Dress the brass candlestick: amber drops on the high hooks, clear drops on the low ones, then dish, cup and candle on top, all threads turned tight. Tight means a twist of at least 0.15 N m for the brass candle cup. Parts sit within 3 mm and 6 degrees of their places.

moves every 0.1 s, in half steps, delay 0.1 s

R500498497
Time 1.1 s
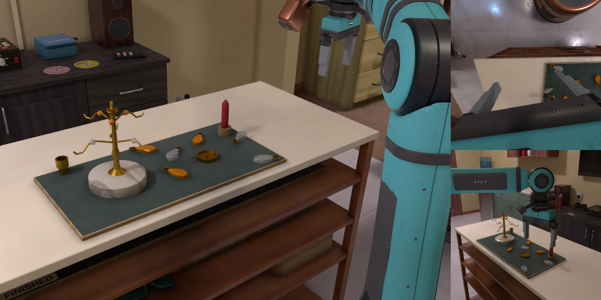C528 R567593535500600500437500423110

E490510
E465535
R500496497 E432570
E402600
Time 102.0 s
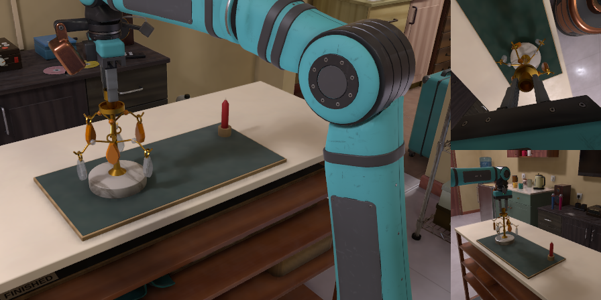C528 R439598489500600500537499407027

R500498498502650500500
R502498498502650500500
R502498499502652499500
R502498499502652499500
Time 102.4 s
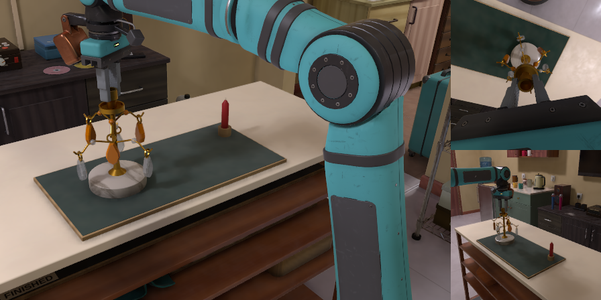C528 R439598489500600499456500410027

R502498499502652499500
R501498498501652498500
R501498498501652498500
R502498499502652499500
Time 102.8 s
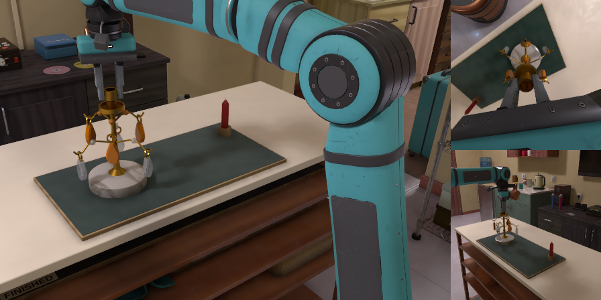C528 R439598489500600499404500473027

R502498498502652498500
R502498498502650498500
R502498499501650497500
R502498499501652497500
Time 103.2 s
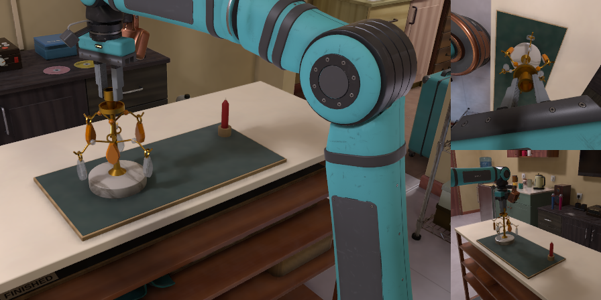C528 R439598489500600500416500554027

R501498499501652499500
R501498498501652498500
R501498498500652500500
R502498498500644500513
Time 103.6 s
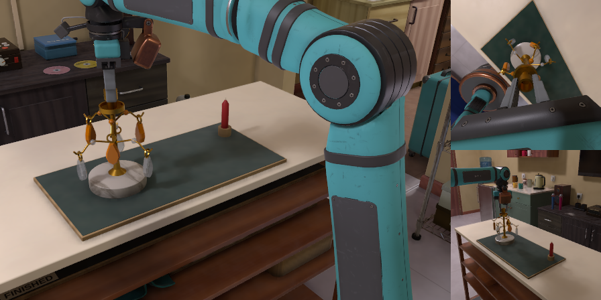C528 R439598489500600500483500599027

R502498498500606500500
hold
hold
R502498499500498500500
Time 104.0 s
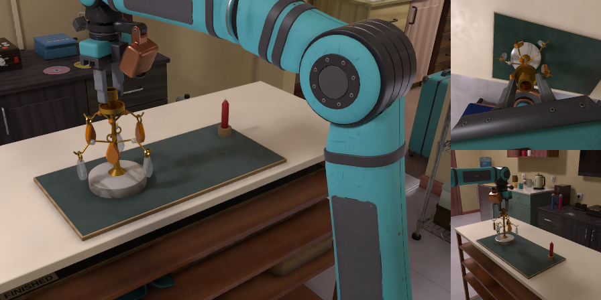C528 R439598489500600500546500589040

R502498499500454500500
R502498499500408500500
R502498499500370500500
R502498499500354500500
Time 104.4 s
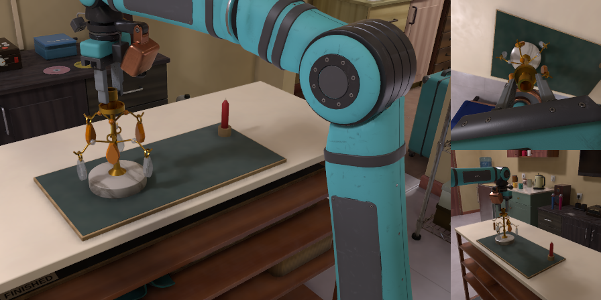C528 R439598489500600500531500595040

R500498498500350500500
R500496498500350500500
R501496498500350500500
R501496498500348500500
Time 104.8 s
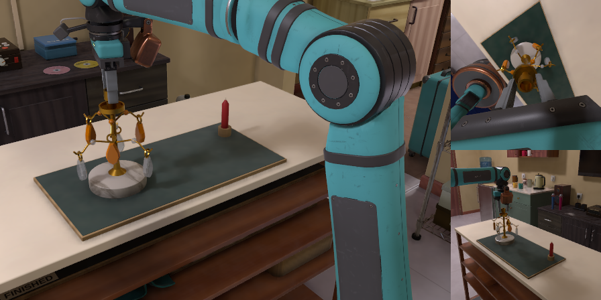C528 R439598489500600500453500588040

R501498498500348500500
R502498499500348500500
R502498499500348500500
R502498500500348500500
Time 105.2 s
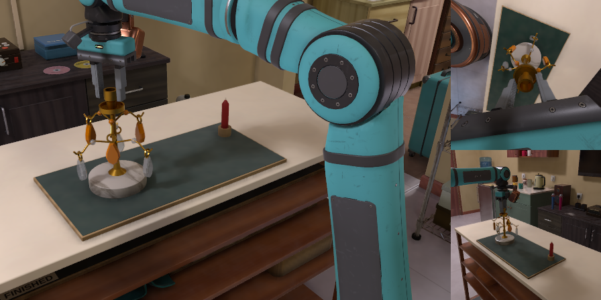C528 R439598489501600500403501524040

R500498498500348500500
R500498498500350500500
R501498498498350499500
R501496498498350499500
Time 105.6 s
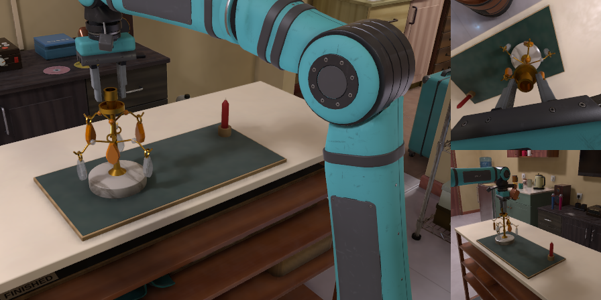C528 R439598489501600500417501444040

R501496499497348500500
R502498499498348501500
R503498497498348501500
R502498498498348500500
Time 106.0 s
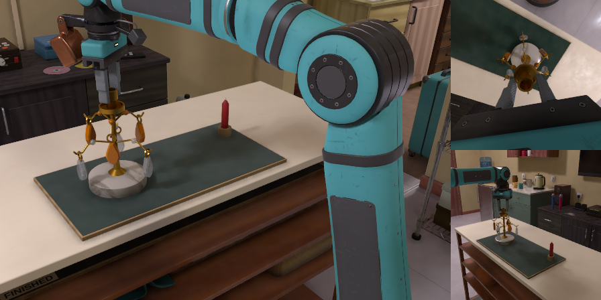C528 R439598489501600500486500401040

R502498498500348500500
R502498499500348500500
R503498499500350500500
R503496497498350499500
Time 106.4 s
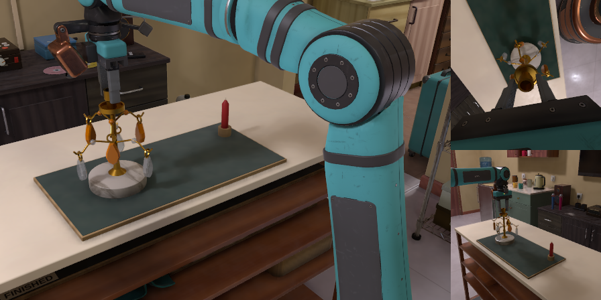C528 R439598489501600501572500431040

R502498499497350500500
R502498499497348499500
R502498500498348500500
R502496498500356500500
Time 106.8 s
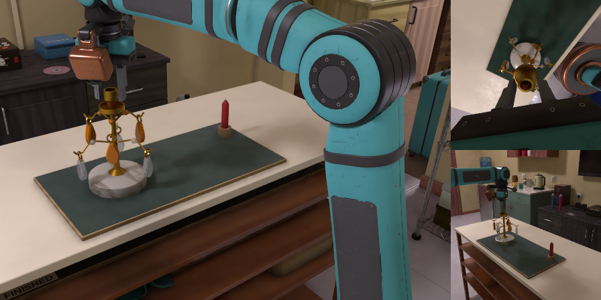C528 R439598489501600500600499507040

R502496498500394500500
hold
R501498498
R501498498500494500482
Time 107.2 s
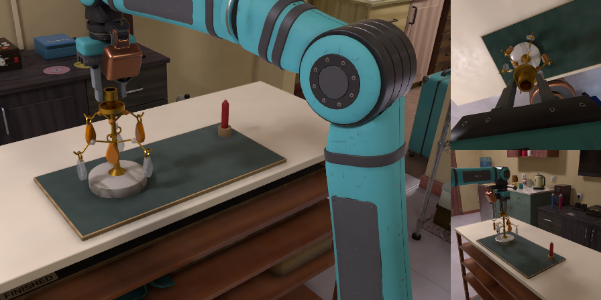C528 R439598489500600500581500558040

hold
hold
R501498498
hold
R501498498500502500494
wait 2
R501498498500500500500
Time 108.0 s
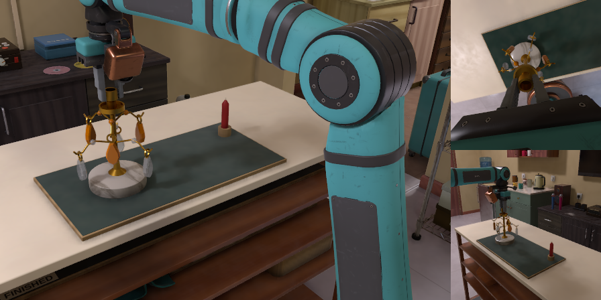C528 R439598489501600500580500560028

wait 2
R501498498500544500500
R501498498500590500500
R501498498500630500500
R501498498502644501500
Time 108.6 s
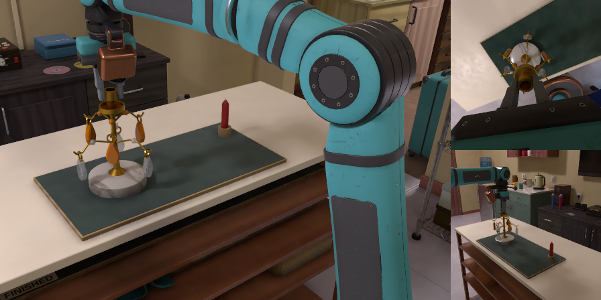C528 R439598489501600500593500536028

R501498498502648501500
R500498498502650500500
R502498498502650500500
R502498499502650499500
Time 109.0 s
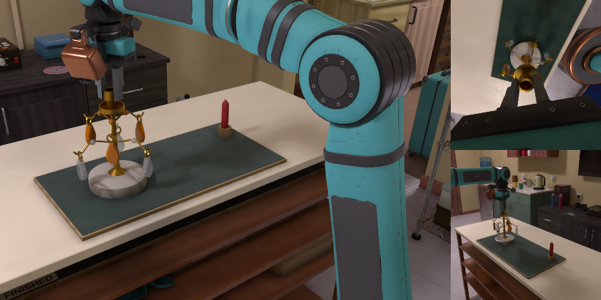C528 R439598489500600500590500457028

R502498499502648499500
R501498499501648499500
R501498498501648498500
R501498498501650498500
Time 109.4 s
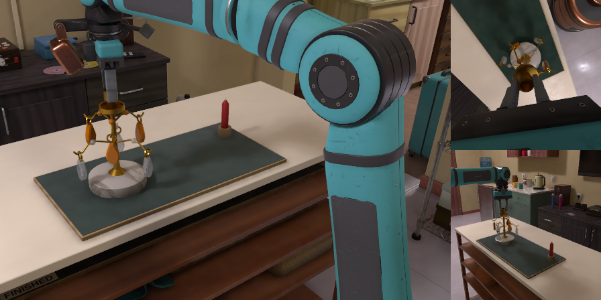C528 R439598489500600500530500405028

R502498498502650498500
R502498498502650498500
R502498500502650498500
R502498499501648497500
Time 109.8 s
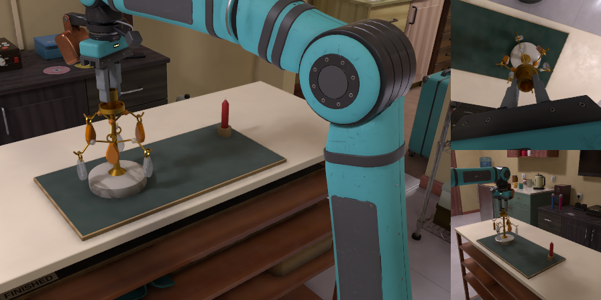C528 R439598489500600500450500413028

R502498499502648499500
R501498499501648499500
R501498498501650498500
R503498499501650498500
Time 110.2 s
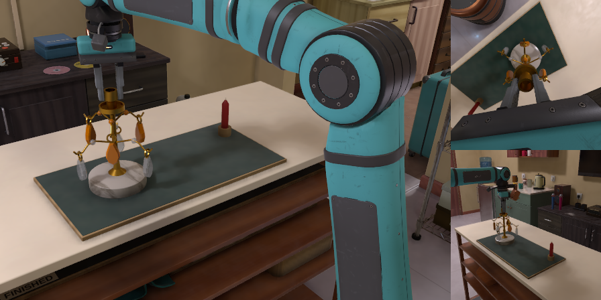C528 R439598489500600500403500477028

R502498498500650498500
R502498498500650498500
R501498498501648498500
R501498497501642497513
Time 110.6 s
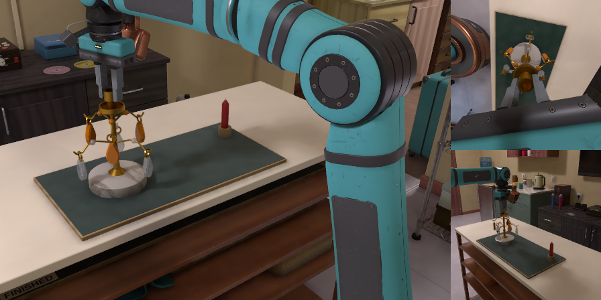C528 R439598489500600500418500557028

R502498499502604499500
R501498498
R503498499500522500500
R503498499500498500500
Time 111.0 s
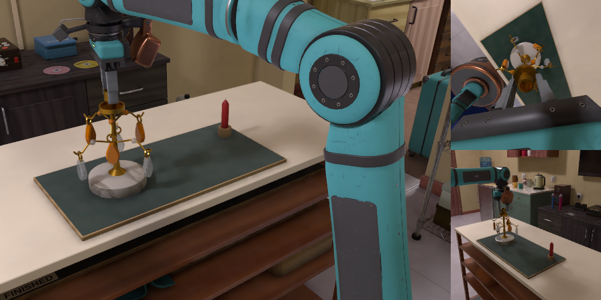C528 R439598489500600501459500591041

R503498499498460499500
R501498498498420499500
R501498498498388499500
R501498498500376500500
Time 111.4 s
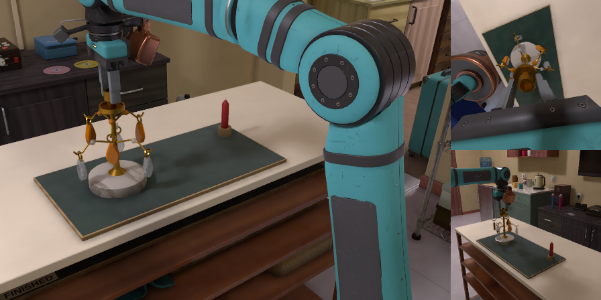C528 R439599489501600500439501579041

R501496499500372500500
R502496499500370500500
R501496497500368500500
R501498497498368501500
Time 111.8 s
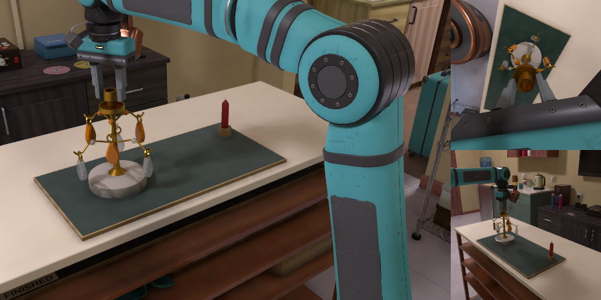C528 R439598489501600500402501521041

R502498498498370500500
R502498498498370500500
R500498498500370502500
R501498498499376502500
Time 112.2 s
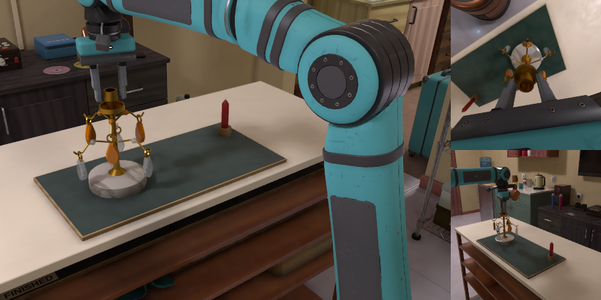C528 R439599489501600500418501443041

R501498498499410502500
R501498499500448500500
R502498499
R502496499500494500482
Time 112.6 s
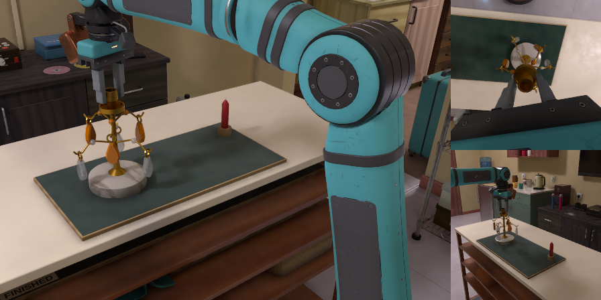C528 R439599489501600500446500416041

R502496499500500500500
hold
hold
hold
R502498499500500500495
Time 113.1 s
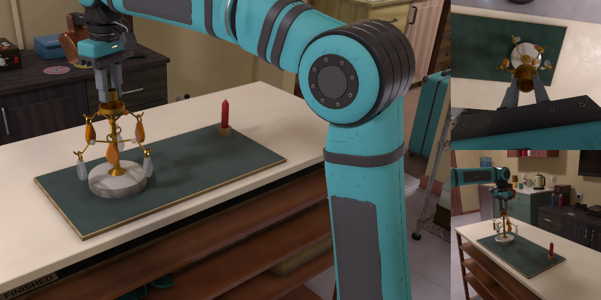C528 R439598489501600500447500415027

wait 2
R502500499500540500500
R502502499500578500500
R502504499500592500500
R502508499500580500500
R501512498502564501500
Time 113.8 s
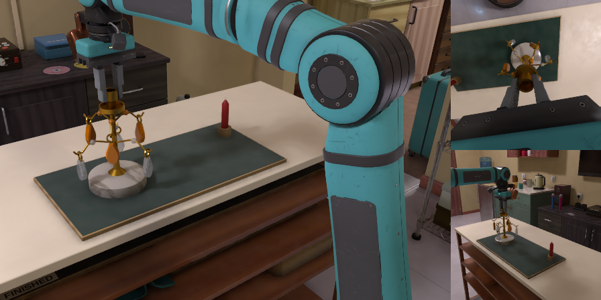C528 R439599489501600500424500435027

R501514498502556501500
R503516499502554501500
R503518499500554500500
R503518499500554500500
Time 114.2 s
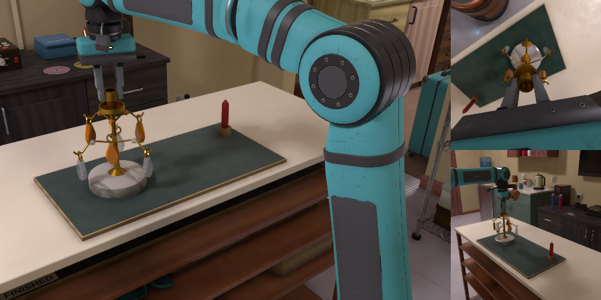C528 R439599489500600500407500464027

R502518499501550498500
R502518498500536498500
hold
hold
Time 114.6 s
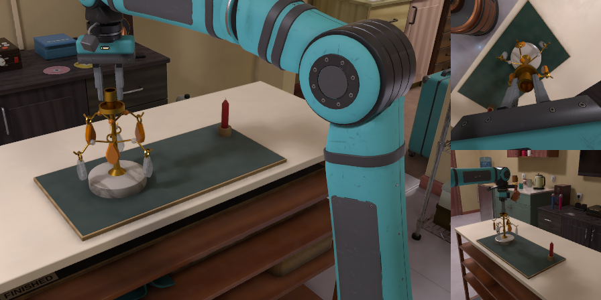C528 R439599489500600500401500490027

hold
hold
R502518498500518498500
R502518498500534498500
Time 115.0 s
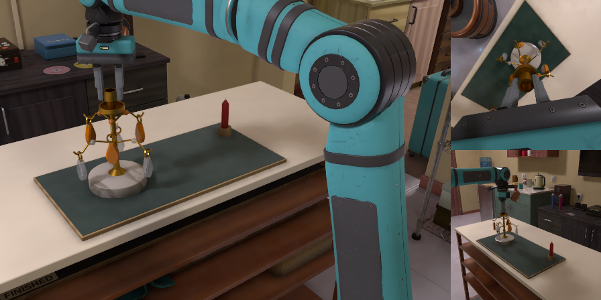C528 R439599489500600500400500493027

R502518498500548498500
R502518500502550498500
R502518500502538500500
hold
